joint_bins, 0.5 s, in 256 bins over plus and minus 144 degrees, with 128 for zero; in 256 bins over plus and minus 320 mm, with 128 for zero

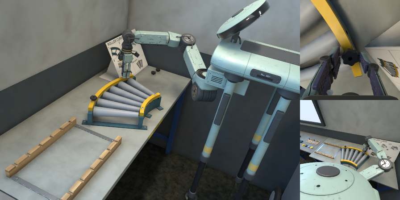R joints 56 114 -90 93 -67 89 166, 748 -71 903, 0 0 -100, 76 -65 0, 44. Torso joints 578. Base. Camera 73 1287 1668, 28 -80 -53, -90 -41 14

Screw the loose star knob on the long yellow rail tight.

128 124 132 128 124 132 85 93 128 128 128 128
